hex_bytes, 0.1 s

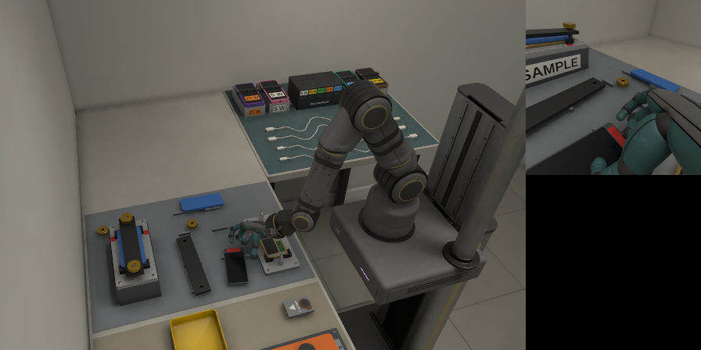R -27 946 818, -47 80 -37, -62 0 79, 35, tips 12 7 93, 12 72 95, 5 36 62. Base. Camera 988, 3 64 77, 100 -4 0

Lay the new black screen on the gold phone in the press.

81B7FC81F8BB7F66E68FE800800800800800800800800800800800800
